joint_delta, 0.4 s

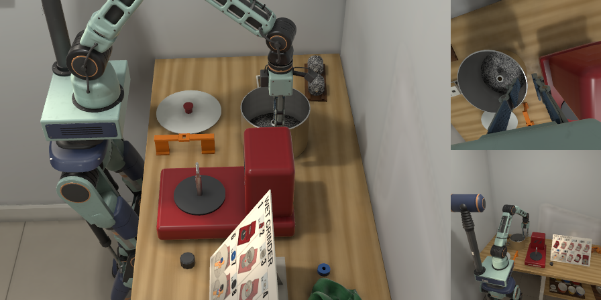R joints 7 31 -8 92 5 57 -17, 543 -121 174, 0 0 -100, -1 -100 0, 34. Torso joints 408. Base. Camera 421 -1517 1453, -1 71 -71, 100 -1 -3

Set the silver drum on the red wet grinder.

R499507501509501482501500 B500500500
